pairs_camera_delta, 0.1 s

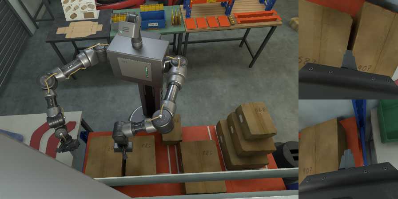R -475 377 1157, 29 88 37, -96 27 11, 0. L -160 357 1143, -2 70 71, -100 1 -4, 0. Base. Camera 1318, -6 -54 -84

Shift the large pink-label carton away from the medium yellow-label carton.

R: position x=-1 y=+9 z=+11 rotation rx=+0.5 ry=-0.1 rz=+0.0 | L: position x=+1 y=+11 z=+16 | base forward=+0 left=+0 turn_left=+0.0
